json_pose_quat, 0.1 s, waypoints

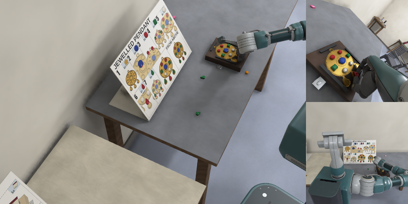R 494 -332 31, 0 0 -100, 38 -92 0, 4, tips 18 33 107, 19 58 108, 7 45 63, -10 43 56, -22 42 51. Base. Camera -24 870 1471, 38 -44 -81, -78 -62 -3
{"arm": {"position": [0.494, -0.332, 0.031], "rotation": [0.002, -0.981, -0.195, 0.002], "gripper": 0.004, "thumb": [0.018, 0.033, 0.107], "index": [0.019, 0.058, 0.108], "middle": [0.007, 0.045, 0.063], "ring": [-0.010, 0.043, 0.056], "little": [-0.022, 0.042, 0.051]}, "base": [0.000, 0.000, 0.000]}

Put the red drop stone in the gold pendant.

{"arm": {"position": [0.495, -0.332, 0.040], "rotation": [0.002, -0.980, -0.198, 0.002], "gripper": 0.007, "thumb": [0.018, 0.032, 0.106], "index": [0.019, 0.061, 0.107], "ring": [-0.010, 0.042, 0.056], "little": [-0.021, 0.041, 0.052]}}
